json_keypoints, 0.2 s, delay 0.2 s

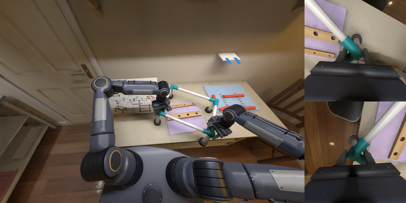R 297 -337 144, -10 3 -99, 90 42 -8, 50. L 412 -4 143, -12 2 -99, -44 89 7, 50. Base. Camera 46 6 780, 58 7 -81, 11 -99 0
{"right": {"points": [309.7, -340.5, 263.7, 265.8, -351.3, 147.3, 328.6, -322.0, 141.6]}, "left": {"points": [425.6, -6.9, 262.5, 396.2, 27.2, 145.9, 427.1, -35.0, 140.7]}, "base": [0.0, 0.0, 0.000]}

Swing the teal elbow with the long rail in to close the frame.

{"right": {"points": [314.0, -342.5, 265.6, 273.2, -349.9, 149.1, 327.3, -325.1, 143.9]}, "left": {"points": [430.8, -9.8, 264.9, 403.8, 20.3, 148.0, 429.9, -33.3, 143.5]}, "base": [0.0, 0.1, 0.000]}
